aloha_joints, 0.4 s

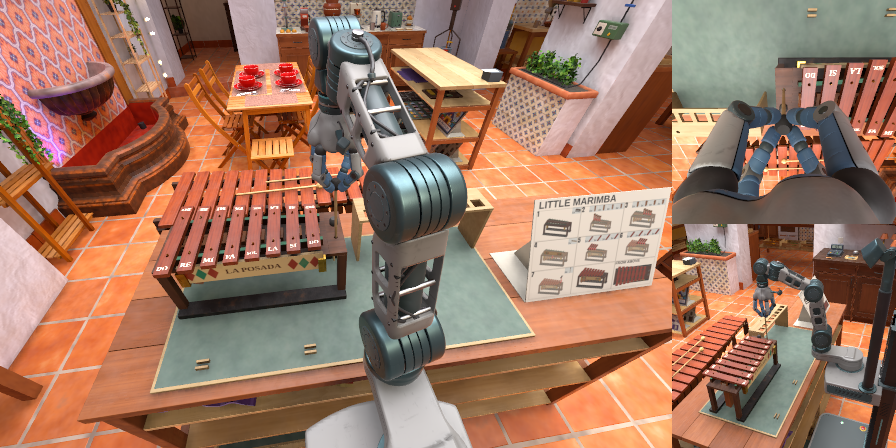R joints -4 -8 4 70 0 107 -32, 533 82 372, 0 0 -100, 71 71 0, 17, tips 0 -19 157, 18 0 156, 0 17 157, -18 0 157. Torso joints 585. Base. Head -8 43. Camera 22 152 723, 73 -10 -68, -14 -99 0
[-0.077, -0.145, 0.061, 1.216, -0.001, 1.867, -0.561, 0.11, 0.000, -0.019, 0.157, 0.018, 0.000, 0.156, 0.000, 0.017, 0.157, -0.018, 0.000, 0.157, 0.585, 0.000, 0.000, 0.000, -0.138, 0.749]

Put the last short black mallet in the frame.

[-0.075, -0.148, 0.050, 1.261, -0.001, 1.833, -0.560, 0.02, 0.000, 0.000, 0.147, -0.009, 0.000, 0.139, 0.000, -0.012, 0.139, 0.009, 0.000, 0.140, 0.585, 0.000, 0.000, 0.000, -0.139, 0.749]
